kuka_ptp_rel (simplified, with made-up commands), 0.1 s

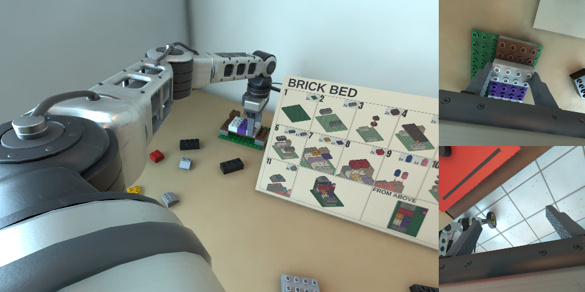R joints 91 1 81 87 89 99 92, 378 -530 184, 0 0 -100, 0 -100 0, 110. L joints 81 53 -91 50 91 -80 -64, 527 481 51, 0 0 -100, -88 -48 0, 62. Torso joints 346. Base. Head 54 40. Camera 89 69 468, 44 62 -65, 81 -58 0

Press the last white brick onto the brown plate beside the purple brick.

L: PTP_REL {A1 0.00, A2 0.04, A3 0.00, A4 0.07, A5 -0.01, A6 0.02, A7 0.03}
L: GRIP(77.4)
